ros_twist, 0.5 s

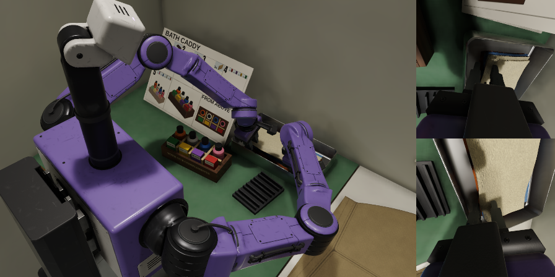R 631 -113 48, 31 5 -95, 94 15 31, 24. L 604 69 48, 31 5 -95, 94 16 31, 24. Base. Camera -176 -579 1062, 47 53 -70, 75 -67 0

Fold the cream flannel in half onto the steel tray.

right_twist: {linear: {x: -0.003, y: 0.000, z: 0.027}, angular: {x: 0.00, y: 0.00, z: 0.00}}
right_gripper: {position: 0.024}
left_twist: {linear: {x: -0.003, y: -0.001, z: 0.028}, angular: {x: 0.00, y: 0.00, z: 0.00}}
left_gripper: {position: 0.024}
cmd_vel: {linear: {x: 0.000, y: 0.000}, angular: {z: 0.000}}
